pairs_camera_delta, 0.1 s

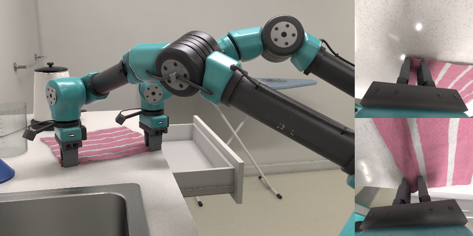R -75 86 1106, -1 96 27, -49 -24 84, 19. L -298 118 981, -1 97 26, -49 -23 84, 19. Camera 1289, 0 -97 -26

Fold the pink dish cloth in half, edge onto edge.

R: position x=-1 y=+3 z=+2 rotation rx=-0.5 ry=+0.1 rz=-0.4 grip=-9 | L: position x=-1 y=+2 z=+1 rotation rx=-0.1 ry=+0.1 rz=-0.5 grip=-10
